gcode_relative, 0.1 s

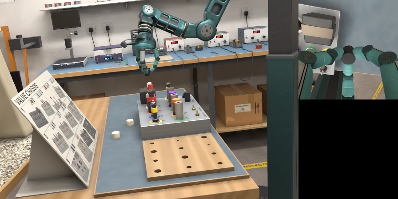R 380 317 184, 1 1 -100, 33 -94 -1, 17, tips 0 -17 151, 15 9 152, -14 8 151. Base. Camera -509 1491 452, 59 -77 -26, -81 -58 -10

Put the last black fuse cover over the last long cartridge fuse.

G91 G1 X-16.2 Y-4.2 Z0.3 A0.0 B0.0 C3.9 S2.5
